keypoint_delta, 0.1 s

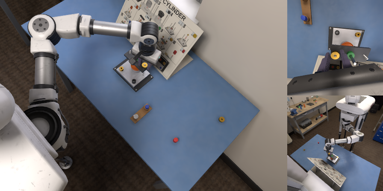R 76 896 525, 1 100 0, -88 1 47, 32. Base. Camera 1021, 7 92 39, 100 -8 0

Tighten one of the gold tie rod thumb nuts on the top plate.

R500500500506500525494500474 B500500500
